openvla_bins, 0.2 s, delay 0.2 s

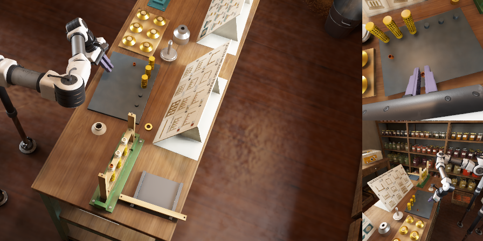R -298 -219 1831, 44 59 68, -33 81 -49, 10. Base. Camera 2404, 12 -48 -87

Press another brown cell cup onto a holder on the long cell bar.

132 157 95 128 128 128 1 128 128 128
